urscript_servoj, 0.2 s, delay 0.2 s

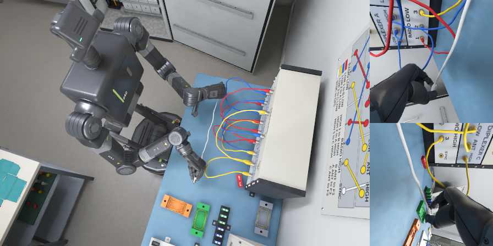R joints 10 14 -31 114 -42 -95 3, 423 -261 85, 4 -76 -64, 100 1 5, 3, tips 14 34 125, 16 58 126, 7 45 63, -10 42 57, -22 42 51. L joints 13 7 -36 110 -48 -100 6, 418 217 85, 0 76 -64, -100 -5 -5, 1, tips 14 -36 125, 16 -60 126, 7 -45 64, -10 -42 57, -22 -42 51. Torso joints 387. Base. Camera 529 -346 1150, -21 29 -93, 95 29 -12
servoj([0.1798, 0.2384, -0.5442, 1.9962, -0.7292, -1.6613, 0.0599]) # right
rq_move(248) # right
set_thumb([0.014, 0.034, 0.125]) # right
set_index([0.016, 0.058, 0.126]) # right
set_middle([0.007, 0.045, 0.063]) # right
set_ring([-0.010, 0.042, 0.057]) # right
set_little([-0.022, 0.042, 0.051]) # right
servoj([0.2236, 0.1280, -0.6272, 1.9240, -0.8364, -1.7522, 0.0986]) # left
rq_move(252) # left
set_thumb([0.014, -0.036, 0.125]) # left
set_index([0.016, -0.060, 0.126]) # left
set_middle([0.007, -0.045, 0.064]) # left
set_ring([-0.010, -0.042, 0.057]) # left
set_little([-0.022, -0.042, 0.051]) # left
set_torso([0.387])
set_base([0.000, 0.000, 0.0000])

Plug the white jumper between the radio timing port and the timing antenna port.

servoj([0.1668, 0.2365, -0.5473, 1.9736, -0.7378, -1.6419, 0.0826]) # right
rq_move(255) # right
set_thumb([0.016, 0.043, 0.122]) # right
set_index([0.018, 0.048, 0.124]) # right
set_middle([0.007, 0.045, 0.064]) # right
servoj([0.2091, 0.1295, -0.6304, 1.9021, -0.8418, -1.7320, 0.1247]) # left
rq_move(255) # left
set_thumb([0.016, -0.045, 0.123]) # left
set_index([0.017, -0.050, 0.123]) # left
set_ring([-0.011, -0.043, 0.056]) # left
set_little([-0.021, -0.042, 0.051]) # left
set_base([0.000, 0.000, 0.0001])
